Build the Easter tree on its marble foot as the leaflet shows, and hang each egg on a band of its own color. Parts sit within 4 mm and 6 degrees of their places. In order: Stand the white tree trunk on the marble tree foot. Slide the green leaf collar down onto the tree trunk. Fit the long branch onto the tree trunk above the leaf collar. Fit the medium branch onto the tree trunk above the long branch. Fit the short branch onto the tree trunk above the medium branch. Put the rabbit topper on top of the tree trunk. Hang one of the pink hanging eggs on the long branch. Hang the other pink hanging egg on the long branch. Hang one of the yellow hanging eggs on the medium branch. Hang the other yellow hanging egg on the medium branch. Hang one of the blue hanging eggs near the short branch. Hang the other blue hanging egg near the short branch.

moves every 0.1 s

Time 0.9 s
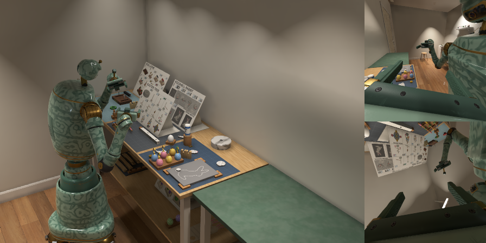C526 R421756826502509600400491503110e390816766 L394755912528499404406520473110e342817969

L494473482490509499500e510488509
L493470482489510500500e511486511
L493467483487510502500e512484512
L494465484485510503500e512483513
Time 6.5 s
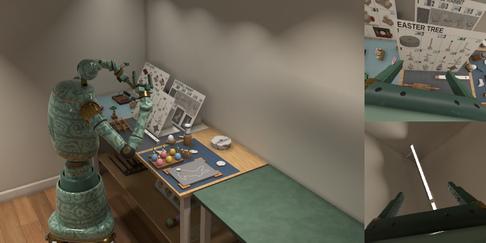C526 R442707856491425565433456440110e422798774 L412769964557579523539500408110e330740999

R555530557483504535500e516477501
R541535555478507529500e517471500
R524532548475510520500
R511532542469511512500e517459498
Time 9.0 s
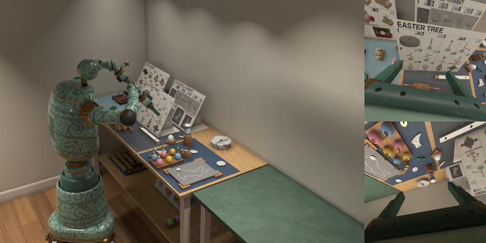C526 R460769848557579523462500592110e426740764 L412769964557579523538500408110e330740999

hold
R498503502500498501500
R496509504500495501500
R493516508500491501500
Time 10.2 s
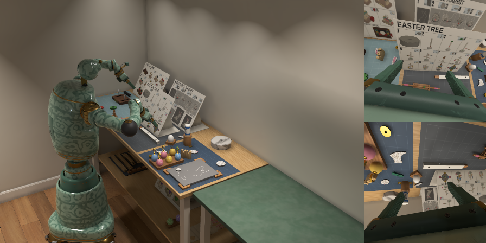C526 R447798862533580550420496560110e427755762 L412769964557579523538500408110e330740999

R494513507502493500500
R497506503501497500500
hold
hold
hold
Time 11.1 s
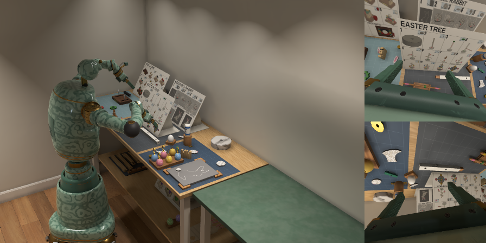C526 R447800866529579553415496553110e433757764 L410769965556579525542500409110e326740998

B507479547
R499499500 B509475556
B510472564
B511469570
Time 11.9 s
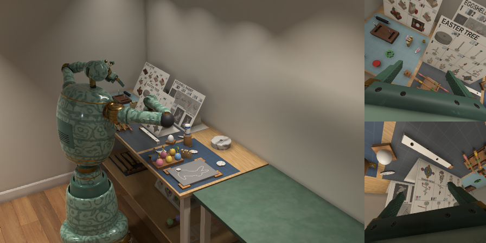C526 R455800897507579560401496517110e481757797 L383769973542579545574500432110e293740972

B511471567
B509474559
B507477550
B506482540
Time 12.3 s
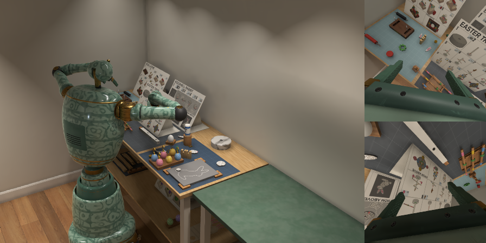C526 R455800911495579561400496498110e498757818 L370769973533579552585500447110e281740955

B505488528
B503493515
hold
hold
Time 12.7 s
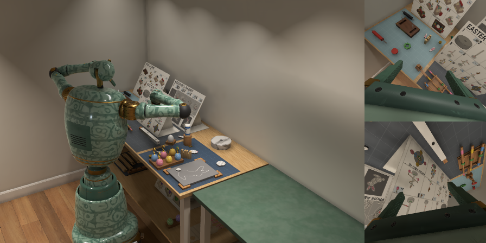C526 R454800916492579560400496493110e503757825 L366769973530579554588500452110e279740950

hold
hold
R498504500500498500494
R495509501501496500477
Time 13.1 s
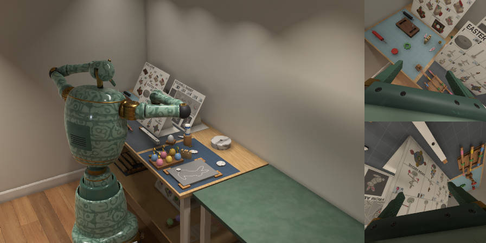C526 R454801916491579560400496492106e503758825 L366769973530579554588500452110e279740950

R491517501503493500500
R486526500504489500474
R482532498505486500500
R479534497506485500485
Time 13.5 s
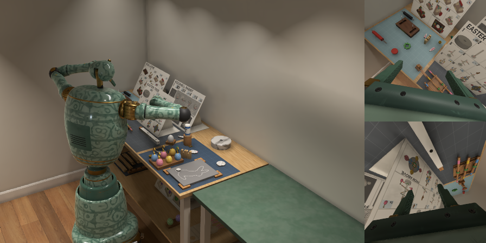C526 R448812916482576562403496476061e503764824 L366769973530579554588500452110e279740951

R480533495507485500500
R483531493507485500500
R489525492507486501500
R495519491506488502500
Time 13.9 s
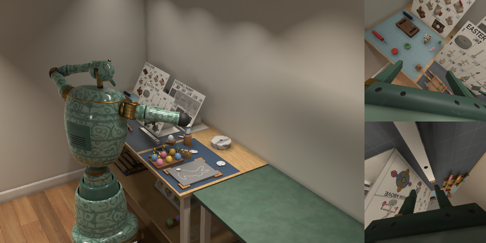C526 R441825913467569564411499455046e502771821 L366769973530579554588500452110e279740951

R499512491504491501500
R501506492503495501500
R500502495
hold
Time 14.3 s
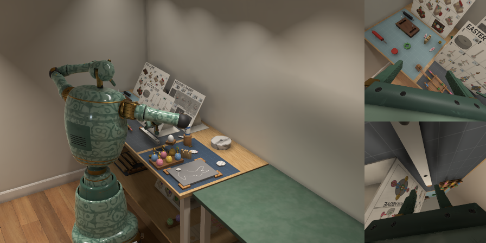C526 R441828910461565564415500448046e501771817 L366769973530579554588500452110e279740950

hold
hold
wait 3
R497504502500499500500
R493509505
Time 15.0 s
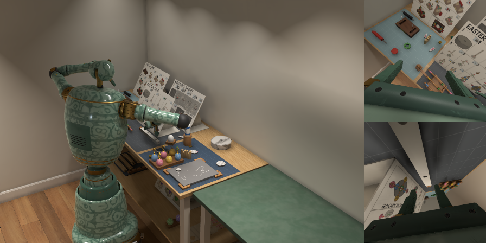C526 R440830911460565564415500447046e501771818 L366769973530579554588500452110e279740951

R489516510500499500500
R487521514500499500500
R488521513
R491517511
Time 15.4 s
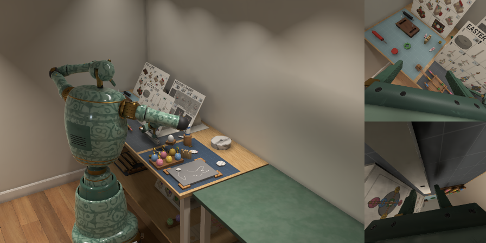C526 R435838916459565563416500446046e500778826 L366769973530579554588500452110e279740951

R495510507
R498504503
R499502501
hold
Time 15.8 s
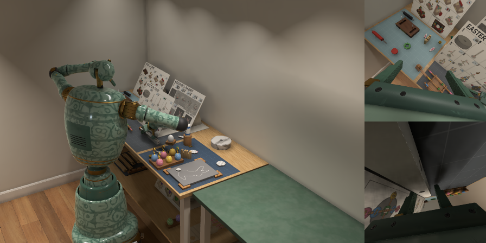C526 R434841918459565564416500446046e499781829 L366769973530579554588500452110e279740951

R500500500
R500500500500500500460
R500500500500500500460
R499499500500500500460
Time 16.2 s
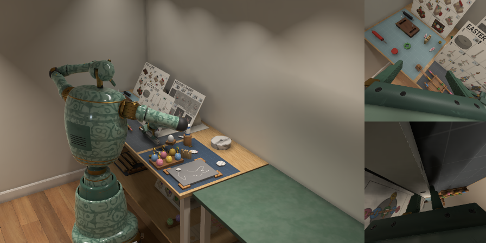C526 R434841918459566564416500446023e499781829 L366769973530579554588500452110e279740951

R499499499500500500477
hold
hold
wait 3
R500493500
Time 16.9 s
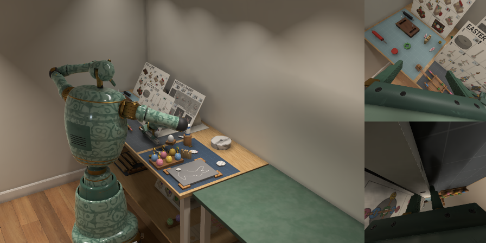C526 R434841918459565564416500446023e499782829 L366769973530579554588500452110e279740951

R501484500
R503472500499503501500
R507461501498506502500
R511454502497510502500
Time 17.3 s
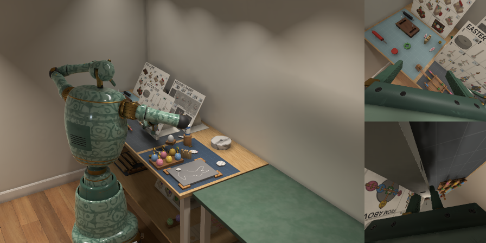C526 R435829918461566564413498450023e501776828 L366769973530579554588500452110e279740951

R516449503496514503500
R518448503495515504500
R519449502496516505500
R521452500496517505500
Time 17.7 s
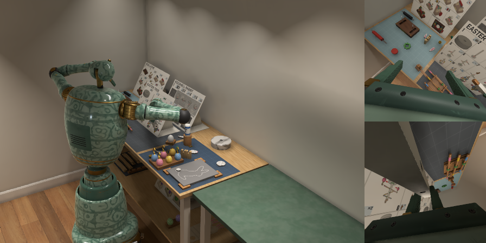C526 R443807920472569567405490471023e503765825 L366769973530579554588500452110e279740951

R523454499496517505500
R523456498496518505500
R524459498497518506500
R525463497497518506500
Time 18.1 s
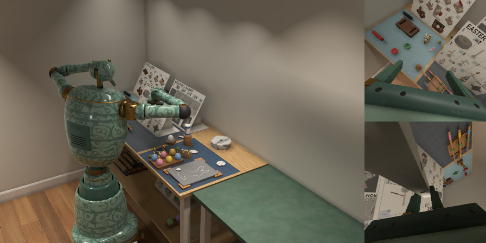C526 R452790919484571569402483495023e503756822 L366769973530579554588500452110e279740951

R525466495497518506500
R525467494498518506500
R525469494498517506500e498485494
R526472494498517506500
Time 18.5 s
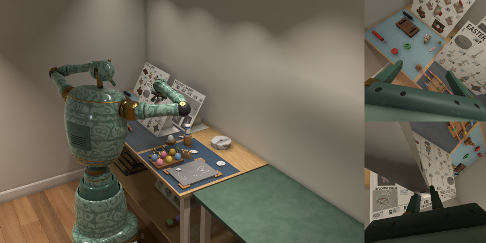C526 R465774917497573568407473525023e502750818 L366769973530579554588500452110e279740951

R526474493499518506500
R527476492499518506500
R527477491499518506500
R526479491500518506500
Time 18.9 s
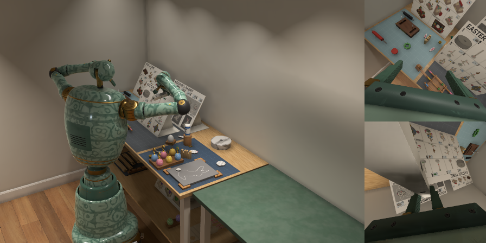C526 R477764914508575566420466549023e502747816 L366769973530579554588500452110e279740951

R526480491500518506500
R527482491500517506500
R527483491500517506500
R527484491501518506500
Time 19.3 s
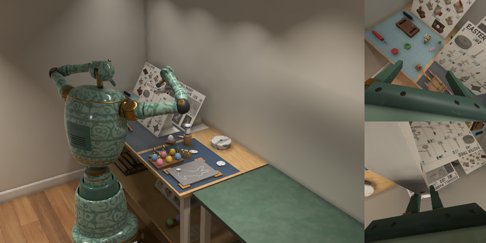C526 R489756910518576562439459568023e501745814 L366769973530579554588500452110e279740951

R526485491502518505500
R526486490502518505500
R527486490502518506500
R527487490502518506500
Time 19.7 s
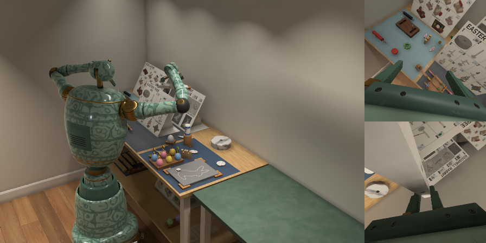C526 R501750906528576558464452580023e501743813 L366769973530579554588500452110e279740951

R526488491502517505500
R525490491503517505500
R525490490503518505500e498493498
R526491490503518505500
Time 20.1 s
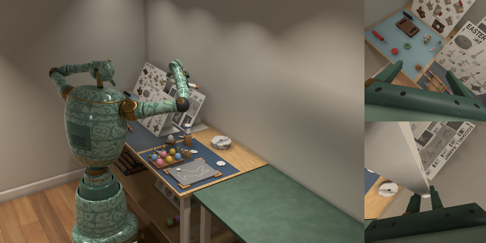C526 R513745903537577552491448585023e500741813 L366769973530579554588500452110e279741951

R525491491504518504500
R524493491504518504500
R524493490504517504500
R523494491505517504500
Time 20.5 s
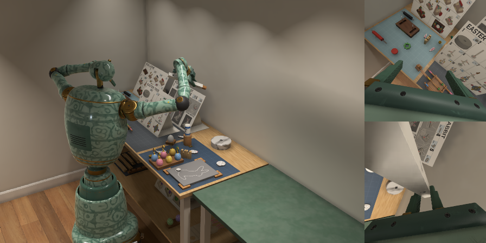C526 R523742899544577546514444581023e500740814 L366769973530579554588500452110e279741951

R522495491505517504500
R521495491505517504500
R521495491505518504500
R520496492505518503500
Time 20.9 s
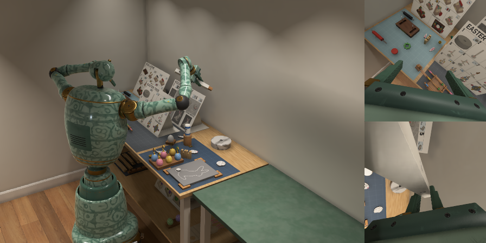C526 R534740895551577538542439568023e500739815 L366769973530579554588500452110e279741951

R519497492506517502500
R518498492506517502500
R517498491506517503500
R515498492507517503500
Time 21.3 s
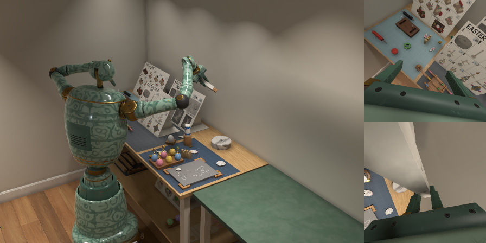C526 R542740892557577530560437549023e500738816 L366769973530579554588500452110e279741951

R513498493506516502500
R508498496503510501500
hold
hold
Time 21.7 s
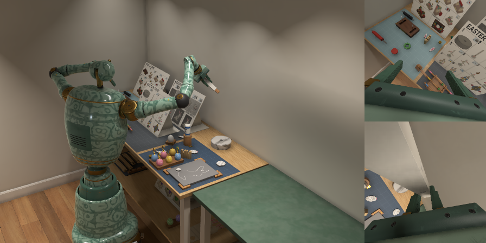C526 R546739891559576525568436535023e500737818 L366769973530579554588500452110e279741951

hold
R500500499501500500500
R501500499501501500500
R505499496503507501500
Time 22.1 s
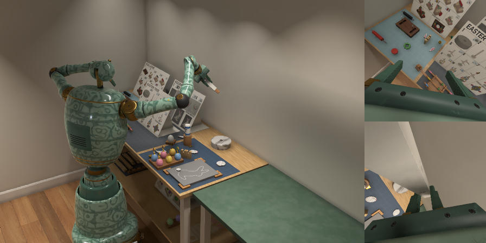C526 R547739890560576525569435533023e500737817 L366769973530579554588500452110e279741951

R509499494506514501500
R511500494507517501500
R511500494507517501500
R509500493507517501500
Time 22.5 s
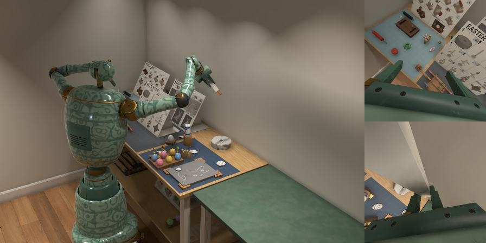C526 R552740888564575517575435508023e500737819 L366769973530579554588500452110e279741951

R508501493508517501500
R508502494508517500500
R508503494508517500500
R507503494508516500500e499496500
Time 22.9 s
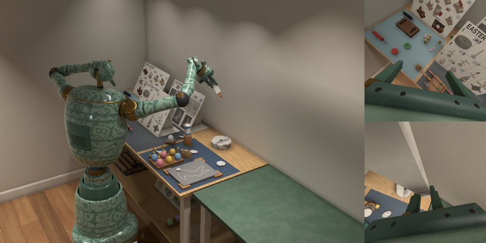C526 R556741885566574509574436480023e500737820 L366769973530579554588500452110e279741951

R506503494507516500500
R505503495508517500500
R505505496508517499500
R505506495508516499500
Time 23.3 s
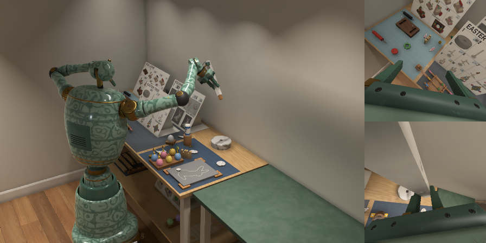C526 R558743883568573500565439454023e500735821 L366769973530579554588500452110e279740950

R505507494508516499500
R505507494508517499500
R504508496508517498500
R504509496508516498500
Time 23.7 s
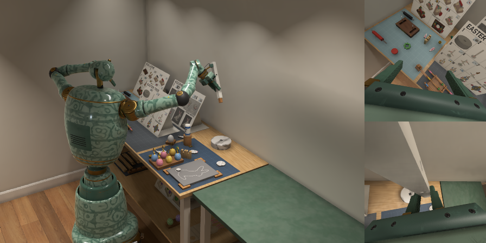C526 R561747881569572492549446432023e500736823 L366769973530579554588500452110e279740950

R504510496508516498500
R504511496508516498500
R504512496507517498500
R504513496507517498500
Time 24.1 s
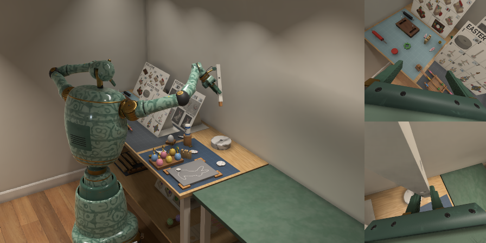C526 R563753879567572482528453416023e500737825 L366769973530579554588500452110e279740950

R504514496508516497500
R504515496508516497500
R504517496507517497500
R504519497507517497500
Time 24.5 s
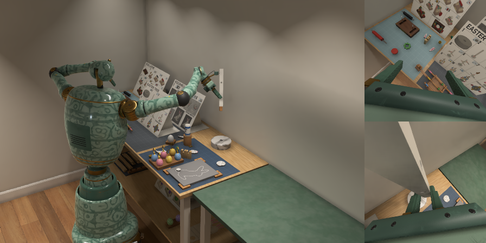C526 R565759878565572475506462408023e501738827 L366769973530579554588500452110e279740950

R504519497508516497500
R504521496507516497500
R503523496507517497500
R503524497507517497500
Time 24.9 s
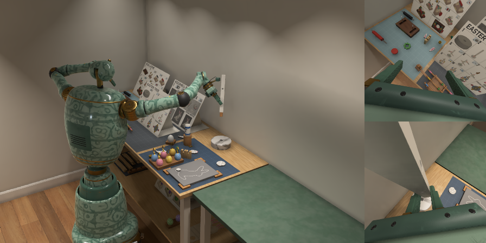C526 R567770876560572465477474406023e501740831 L366769973530579554588500452110e279740950

R503525498507516496500e501503508
R502527497507516496500
R501528497507517497500
R502530498506517497500
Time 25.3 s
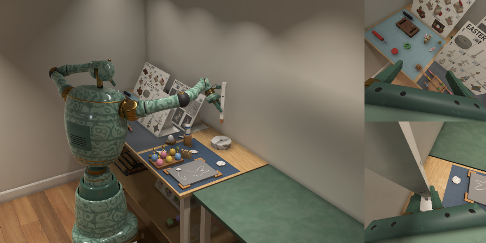C526 R568783875553573458452485414023e501743835 L366769973530579554588500452110e279740950

R502530498506517497500
R501532498506517496500
R500533497506516496500
R500532498505515497500
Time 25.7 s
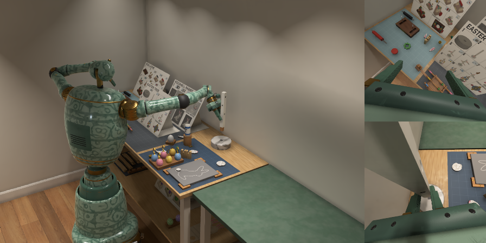C526 R569798874546574451431495428023e501748842 L366769973530579554588500452110e279740950

R500528499504514497500
R499520499503510498500
R499512499502506499500
hold
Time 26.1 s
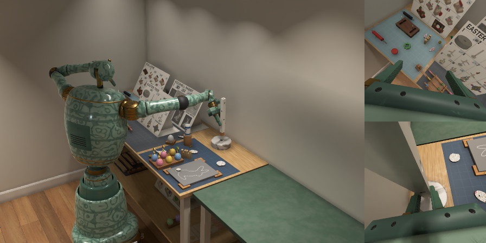C526 R569806874540575448421500438023e500753847 L366769973530579554588500452110e279740950

hold
R500499500
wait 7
R499498500
hold
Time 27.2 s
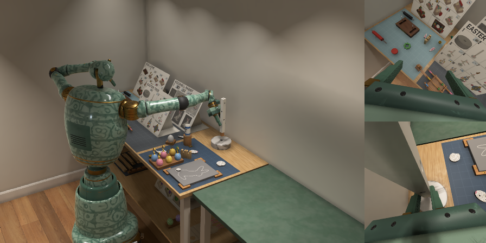C526 R569806874540575448421500438023e500753847 L366769973530579554588500452110e279740950

hold
hold
R499502499
R499504499501498500500
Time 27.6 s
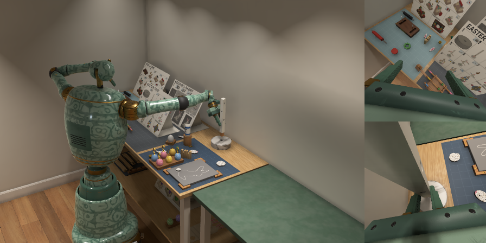C526 R568807874541575448422500438023e500753847 L366769973530579554588500452110e279740950

R498508499501495501500
R498511498500494502500
R498511498
R499508499500499500500
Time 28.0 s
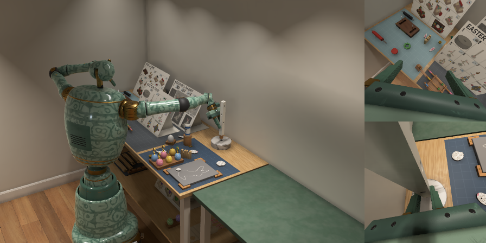C526 R568811873542576451426498433023e501755844 L366769973530579554588500452110e279740950

R499504500
hold
hold
hold
R500501500
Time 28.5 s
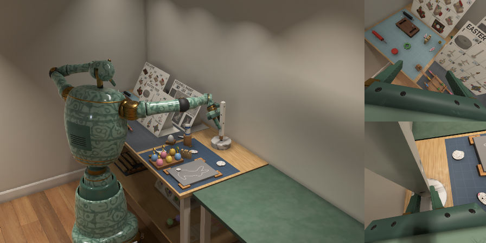C526 R568812873543576451426499433023e501755843 L366769973530579554588500452110e279740950

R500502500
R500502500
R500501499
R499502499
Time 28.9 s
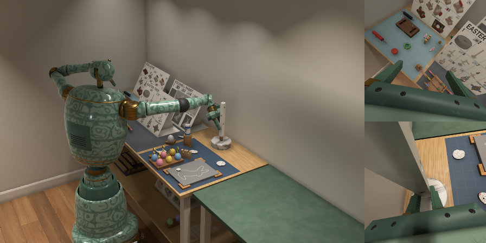C526 R568814873543576451426499433023e501756844 L366769973530579554588500452110e279740950

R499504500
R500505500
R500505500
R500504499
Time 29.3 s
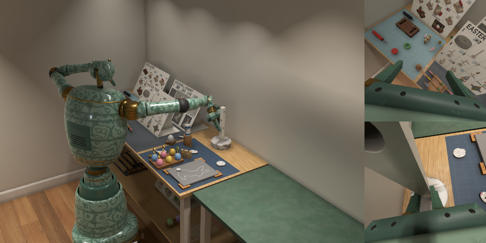C526 R568816874543576451426499433024e501757844 L366769973530579554588500452110e279740950

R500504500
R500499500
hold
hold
